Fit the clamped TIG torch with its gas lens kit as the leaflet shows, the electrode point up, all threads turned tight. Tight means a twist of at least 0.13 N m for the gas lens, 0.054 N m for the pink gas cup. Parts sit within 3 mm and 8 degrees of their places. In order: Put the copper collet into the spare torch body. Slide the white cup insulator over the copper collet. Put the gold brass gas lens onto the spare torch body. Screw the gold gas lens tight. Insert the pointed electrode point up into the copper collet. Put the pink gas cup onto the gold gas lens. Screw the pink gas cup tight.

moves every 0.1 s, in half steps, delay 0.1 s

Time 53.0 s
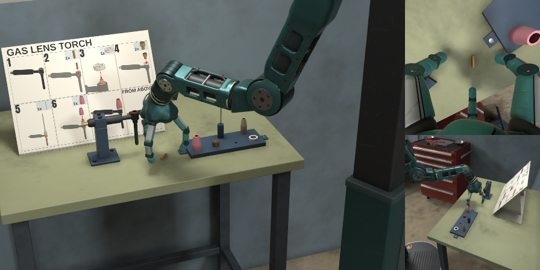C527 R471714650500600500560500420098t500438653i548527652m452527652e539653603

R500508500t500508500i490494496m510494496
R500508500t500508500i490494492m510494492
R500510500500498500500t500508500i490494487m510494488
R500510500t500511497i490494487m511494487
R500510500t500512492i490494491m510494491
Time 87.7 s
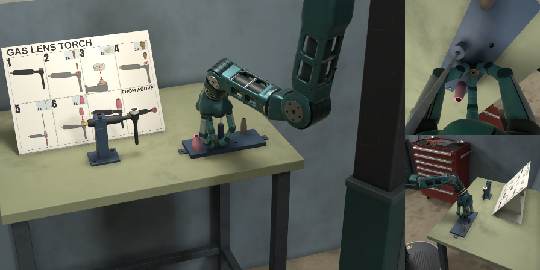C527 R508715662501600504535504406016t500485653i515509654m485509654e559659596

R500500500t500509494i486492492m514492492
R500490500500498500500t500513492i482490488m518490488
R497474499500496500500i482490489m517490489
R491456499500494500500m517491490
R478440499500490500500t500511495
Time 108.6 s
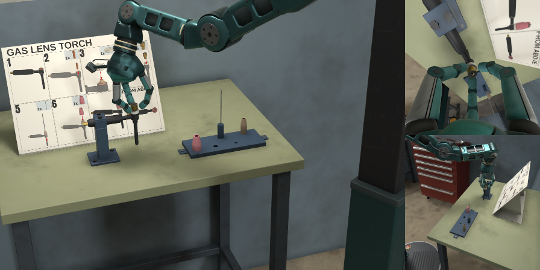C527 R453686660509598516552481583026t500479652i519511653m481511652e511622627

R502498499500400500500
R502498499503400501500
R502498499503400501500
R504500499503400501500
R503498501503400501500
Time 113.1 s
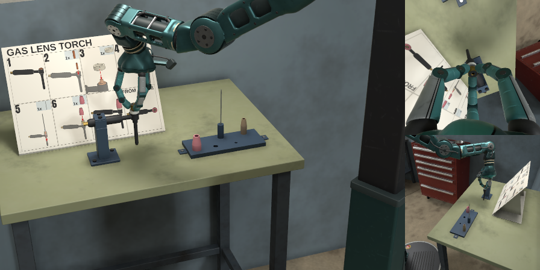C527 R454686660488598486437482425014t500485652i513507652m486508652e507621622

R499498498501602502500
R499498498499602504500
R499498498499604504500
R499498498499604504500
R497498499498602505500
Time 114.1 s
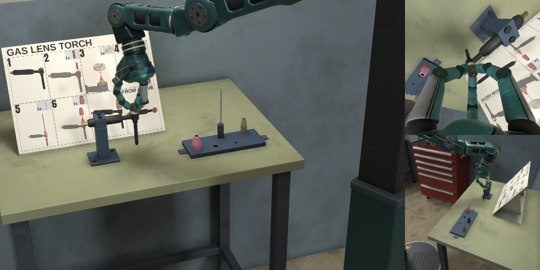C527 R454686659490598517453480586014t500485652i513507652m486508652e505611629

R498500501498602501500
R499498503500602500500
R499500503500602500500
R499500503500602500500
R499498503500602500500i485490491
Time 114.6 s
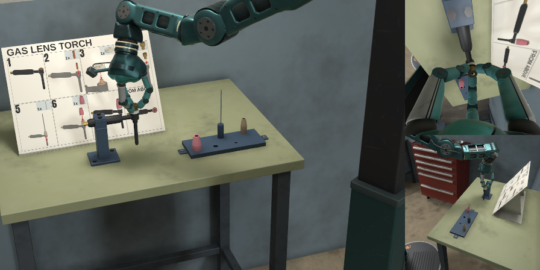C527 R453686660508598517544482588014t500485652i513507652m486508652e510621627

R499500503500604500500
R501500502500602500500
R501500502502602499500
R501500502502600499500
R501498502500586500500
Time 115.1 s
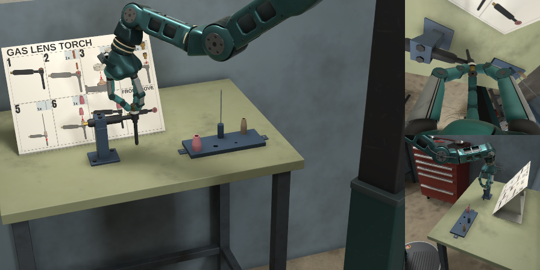C527 R453686660518598502597481513014t500485652i513507652m486508652e514628623

R501500502500566500500t500511495i487491493m512492493
R500500500502538499500t500509496i489492494m511493494
Ri490493494m510494494
R500500500500502500500i489493494
Ri489492494
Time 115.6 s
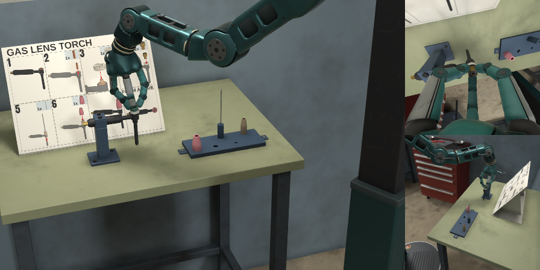C527 R453686660517598494591482463014t500485652i513508652m486508652e515630621

hold
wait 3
R500498500500498500500t500505498i493495497m506496497
Rt500501500i499499500m501499500
R500500500500492500500t500499500i501500500m499500500
R499500498500482500500t500499500i501501500m499501500
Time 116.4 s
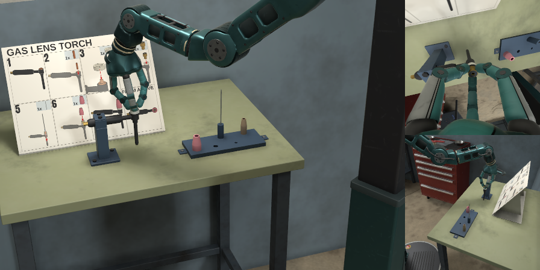C527 R453686660517598494592482464015t500484653i514508653m485508652e515630621

R499500498500462500500t500498499i502501499m498501499
R501500497499442498500t500498499i502501499
R501500497499422498500t500495499i504503499m496502500
R501500497500408500500t500496500
R502500499500402500500m498501501
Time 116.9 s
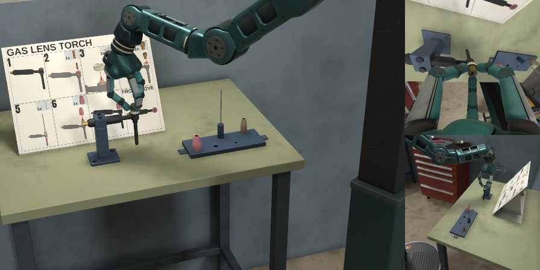C527 R453686660519598502598481507022t500481652i517510652m483510652e514629623

R502500499498400501500
R502500499498398501500
R500500500500398500500
R500500500500400500500
R502498499500400500500
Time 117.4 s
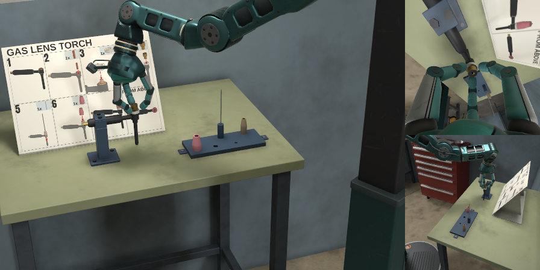C527 R454686660510598516551481584028t500478652i520511652m481511652e511622627

R502498499501400502500
R502500499501400502500
R502500499503400501500
R502498499504400501500
R503500501504400501500
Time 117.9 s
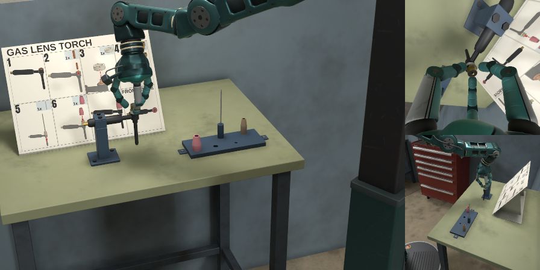C527 R454686660491598518462480590028t500478652i520511652m481511652e506613629

R501500502502400499500
R500498500501400497500
R500498500501400497500
R501500502501400496500
R499500503501400496500
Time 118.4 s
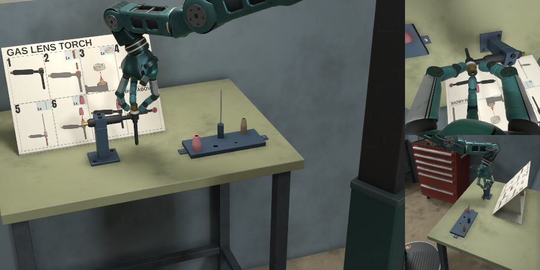C527 R454686660480598505405479521028t500478652i520511652m481511652e504612627

R498500501499400498500
R500502500499400498500
R498500501501400497500
R498500501502400499500
R498500501500400500500
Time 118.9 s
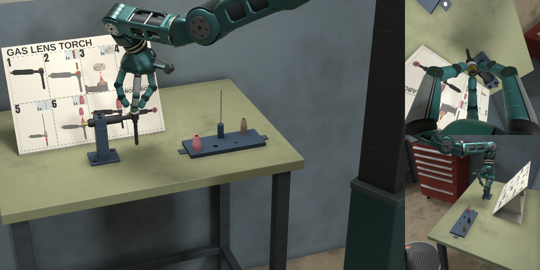C527 R454686660486598488427482434028t500478652i520511652m481511652e505618623

R498500501500400500500
R498500501500398500500
R499502498500400500500
R499500498500400500500
R500500500500402500500
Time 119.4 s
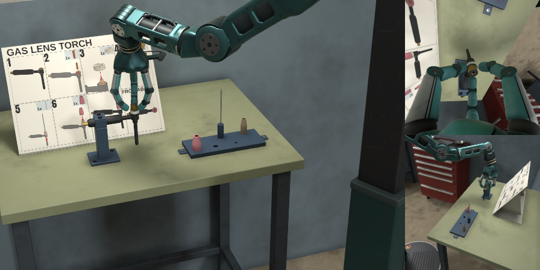C527 R453686660502598482511481402028t500478652i520511652m481511652e511627620

R500500500500416500500
R498500501501434502500
R500500500501462502500
hold
R500500500500498500500
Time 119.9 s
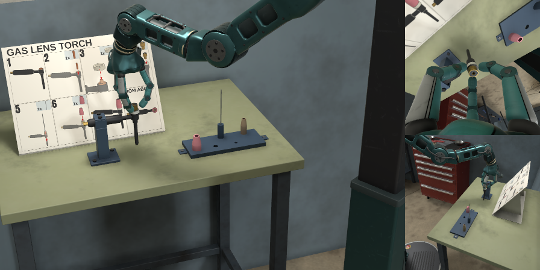C527 R453686660513598488571482432028t500478652i520511652m481511652e514630620

R500500500
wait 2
Rt500502500i498499500m502499500
R501498502t500504500i496498500m504497500
R501498502500502500500t500504500
Rt500504500i496498500m505497500
Rt500504500i496498500m505497500
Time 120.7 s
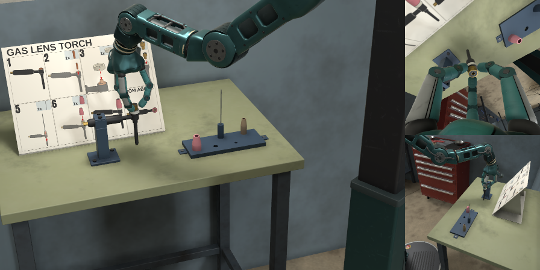C527 R453685660513598488571482432021t500482652i517510652m484509653e514630620

R500500500500502500500t500504500i496498500m500500499
R500500500500504500500t500501500i499500500m502499499
R500500500499510498500t500504498i494496497m508495496
R500500500499524498500t500508495i489494493m514492493
R500500500500542500500i488494494
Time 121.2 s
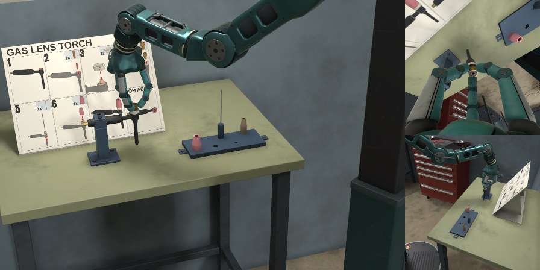C527 R453685660513598487568482429017t500484652i515508653m485509653e514630620

R502500499500568500500i489494494
R503500501500590500500t500507497
R503500501500600500500t500508497i489494494
R502500499500602500500t500509496i487493493m514492492
R502500499500602500500t500511495i486492492m516491491
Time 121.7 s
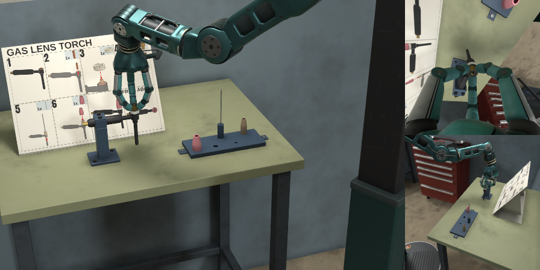C527 R454686660502598481508481402014t500485651i514508652m486508652e511627620

R502500499500604500500i485491491
R499500498500602500500
R499500498500602500500
R499500498500602500500
R499500498501602502500
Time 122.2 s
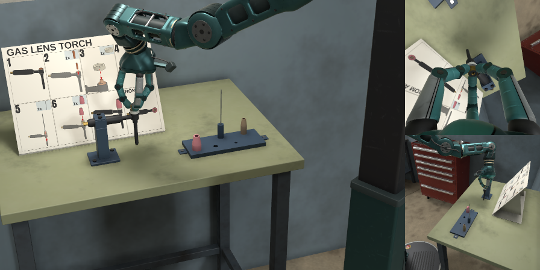C527 R454686660485598489424481438014t500485652i514508652m487508652e505619623

R499500498499602504500
R497500499499602504500
R497500499499602504500
R497500499498602505500
R496500499497604503500
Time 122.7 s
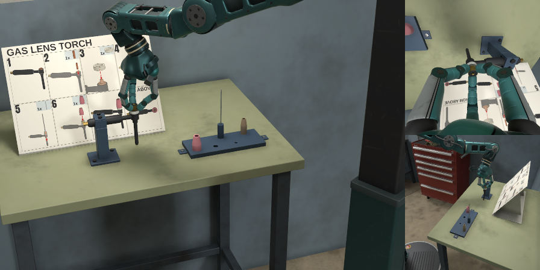C527 R454686660481598507406480527014t500485652i514508652m487508652e503612626

R496500499497604503500
R494500502496602501500
R494500502496602501500
R494500502496604501500
R495500504497604503500
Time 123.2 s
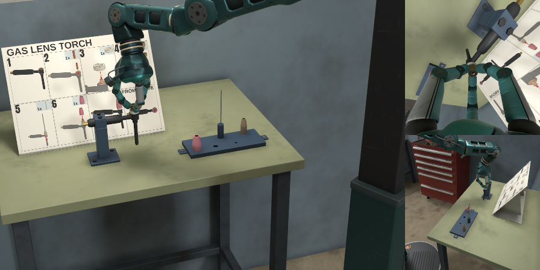C527 R454686659495598519469480593014t500485652i514508652m487508652e505612629

R495500504499604503500
R495500504501602502500
R497500503501602502500
R498500505501604502500
R498500505501604502500
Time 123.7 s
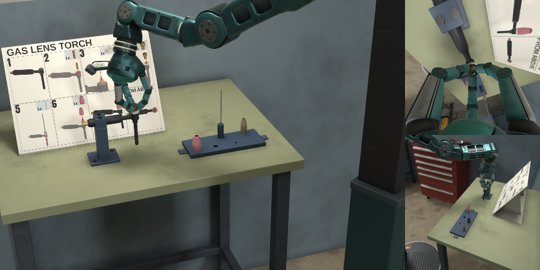C527 R453686659512598514560481578014t500485652i513508652m487508652e511622627

R499500504503602501500
R499500504503602501500
R499500504500600500500
R499500504500586500500
R499500503500568500500
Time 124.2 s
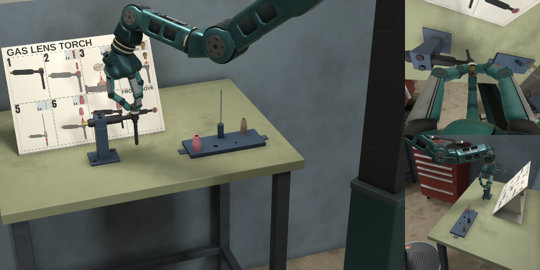C527 R453686660519598499598481495014t500485652i513508651m486508652e515629623

R501500502503538501500
hold
hold
Rt500508496i489493494m512492493
R500500500499498498500t500503499i496498498m504497498
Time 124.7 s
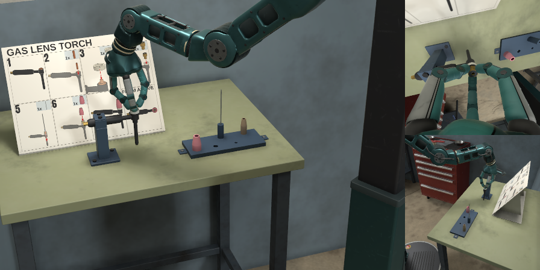C527 R453686660516598494591482463014t500485652i513508651m486508652e515631621

R500500500499490498500t500499500i501500500m499500500
R500500500500480500500t500499500
R500500500500462500500t500498500i501501500m499501500
R501500497499442498500t500498500i502501500m499501500
R501500497499422498500t500496500i503502500m497502500
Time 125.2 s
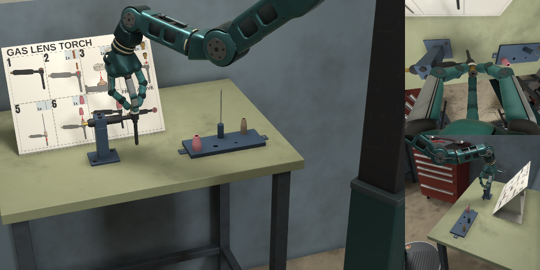C527 R453686660518598498597482484019t500483652i515509652m484509653e515630622

R501502497498408501500m498501499
R501500497498402501500m497501500
R500500500500400500500t500499500
R500500500500400500500t500499500m499501500
R501498497498400501500t500499500i501501500
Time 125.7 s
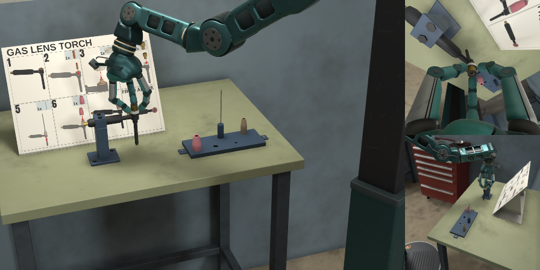C527 R453686660514598513573481565025t500480652i518510652m481511653e513625625

R501498497500400500500
R502500499500400500500
R502500499500398500500t500499501
R503500501501400502500
R502500499503400503500
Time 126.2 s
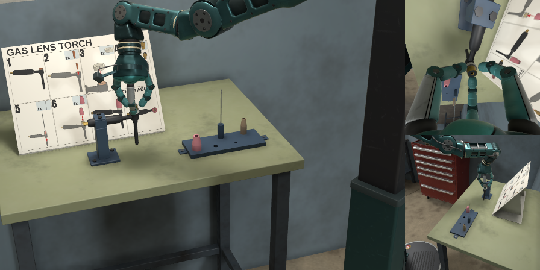C527 R454686660497598519489481598027t500478652i519511652m481511653e507615629

R502500499505400502500
R503498501504400501500
R503498501504400499500
R500500500501400497500
R498500501501400496500
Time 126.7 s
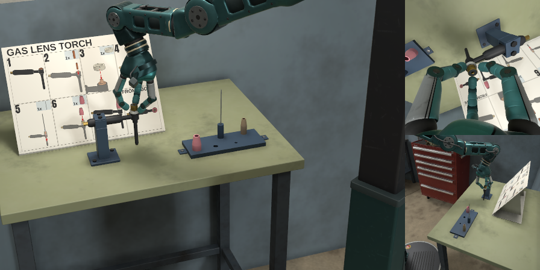C527 R454686660481598511415478547027t500478653i519511652m481511653e505613627

R499498503501400496500
R501500502501400496500
R498500501501400497500
R498500501499400498500
R498500501501400497500
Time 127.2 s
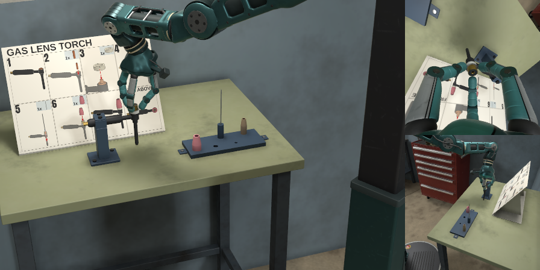C527 R453686660483598492412481457027t500478653i519511652m481511653e504615624

R498500501503400497500
R499502498505400496500
R499500498506400498500
R499500498508400499500
R499500498508400499500
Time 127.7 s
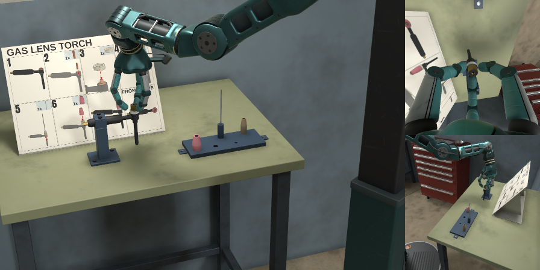C527 R453686660497599486483485402027t500478653i519511652m481511653e509625619

R499502498506400500500
R500500500507402502500
R503500501506416504500
R503500501504434505500
R500500500503462501500
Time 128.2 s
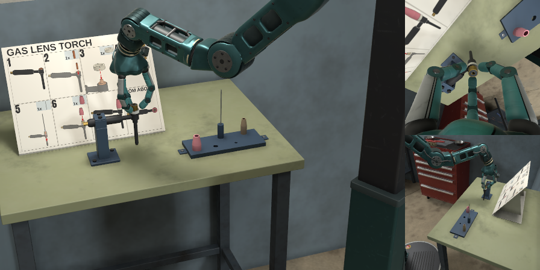C527 R453686660505600494564492424027t500478653i519511652m481511653e517635616

hold
R500500500500498500500
hold
hold
hold
Rt500506500i496498501m505497500
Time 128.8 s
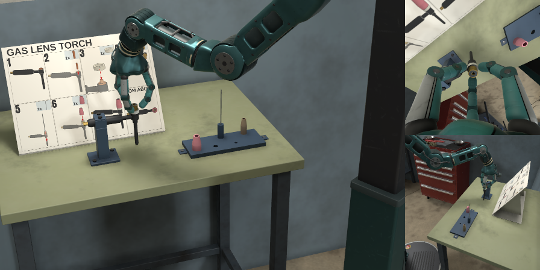C527 R453686660505600496572493431027t500478653i519511652m481511653e519637616

hold
R499500498500502500500t500506500i496498500
Rt500506500i495497500m505497500
Rt500506500i495497500m501500500
R500500500500502500500t500506497i493496497m506496497
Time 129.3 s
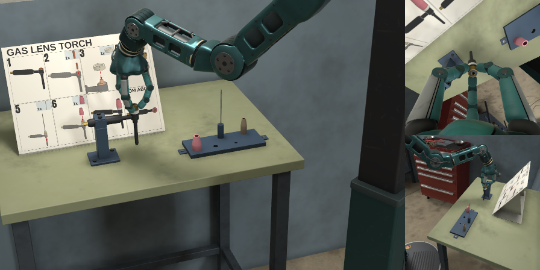C527 R453686660505600496572493431017t500484653i516509653m485509653e519637616

R500500500500504500500t500514491i482490488m518490488
R500500500500510500500t500521486i473485480m527484480
R500498500500524500500t500517490i479488485m522487485
R500498500500542500500i479488486m521488486
R502498499500568500500m522488486
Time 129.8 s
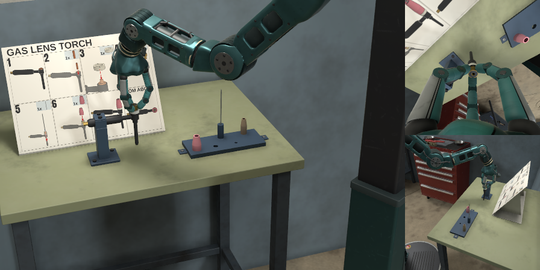C527 R453686660505600495565493424013t500487652i513508652m487508652e518636616

R501498497500588500500i478488485
R499498498500596500500t500518490i477487484m524486484
R499498498500600500500t500521488i474486481m526485481
R499498498500600500500t500523487i472484479m528484479
R499498498500598500500t500523486
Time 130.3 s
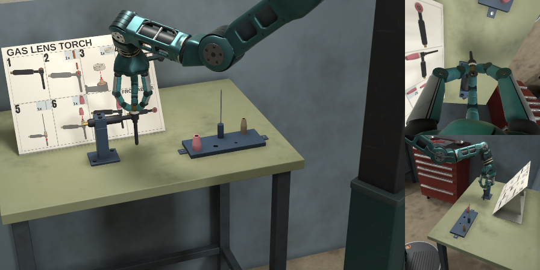C527 R454686660499600493491493401013t500486652i513508652m487508652e511630616

R499498498501600502500
R499498498501600504500
R499498498501600510500
R499498498501600515500
R499498498500600517500
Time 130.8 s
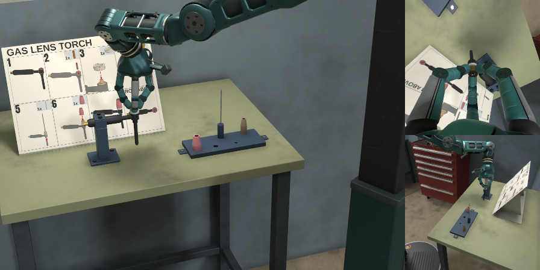C527 R454686660491600499415491449012t500486652i513508652m487507652e501613621

R499498498498598518500
R497498499495598517500
R496498499490598514500
R496498499488598513500
R494498502487600511500
